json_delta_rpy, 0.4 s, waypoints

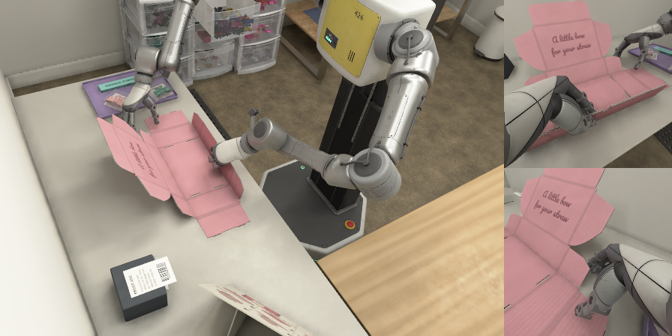R 709 -215 31, -14 39 -91, 95 30 -2, 77, tips 11 5 134, 25 100 136, 6 97 135, -11 98 132. L 551 26 53, -13 -47 -87, -99 12 8, 0, tips 17 -40 133, 25 -53 134, 7 -55 133, -11 -55 130. Base. Camera 1046 842 1095, -41 -52 -75, -86 50 11

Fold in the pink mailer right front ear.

{"right": {"position": {"x": -53.8, "y": 12.3, "z": -1.1}, "rotation": {"roll": -0.8, "pitch": -5.2, "yaw": 4.8}, "grip": 0.60, "thumb": {"thumb_x": 1.9, "thumb_y": 8.8, "thumb_z": 0.1}, "index": {"index_x": -0.2, "index_y": -2.7, "index_z": 0.0}, "middle": {"middle_x": 0.0, "middle_y": -9.9, "middle_z": 0.0}, "ring": {"ring_x": 0.0, "ring_y": -10.1, "ring_z": 0.0}}, "left": {"position": {"x": 5.3, "y": 0.0, "z": -10.8}, "rotation": {"roll": 0.5, "pitch": 0.2, "yaw": 0.5}, "grip": 0.01, "thumb": {"thumb_x": 4.0, "thumb_y": -31.2, "thumb_z": -14.1}, "index": {"index_x": -4.0, "index_y": 13.5, "index_z": -6.7}, "middle": {"middle_x": -0.9, "middle_y": 6.0, "middle_z": -2.6}, "ring": {"ring_x": 0.0, "ring_y": 2.3, "ring_z": -0.7}}, "base": {"forward": 0.1, "left": 0.0, "turn_left": 0.0}}
